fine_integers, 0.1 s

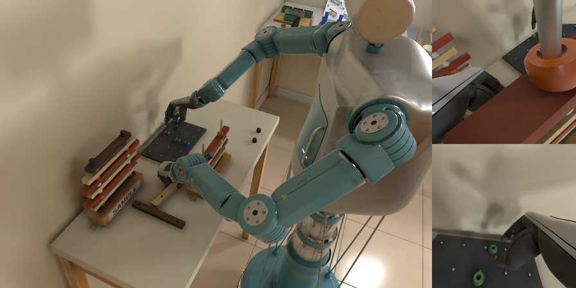R 583 -234 47, 30 39 -87, 79 -61 0, 18, tips 15 24 124, 15 71 126, 6 43 74. L 519 35 17, -10 -22 -97, -90 44 0, 17, tips 15 -30 124, 21 -62 125, 4 -63 125. Camera 353 841 892, 4 -76 -65, -99 -10 6
58250,-23437,4743,-25427,-12512,-6683,1825,1537,2370,12426,1500,7070,12571,643,4319,7423,51882,3504,1699,15546,-24829,1971,1729,1537,-3002,12364,2062,-6192,12483,419,-6270,12471

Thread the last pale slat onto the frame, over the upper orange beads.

58250,-23435,4742,-25425,-12509,-6680,1854,1550,2357,12428,1485,7033,12569,639,4326,7468,51883,3514,1749,15549,-24828,1967,229,1701,-4489,11907,2063,-5041,12083,426,-5636,12272
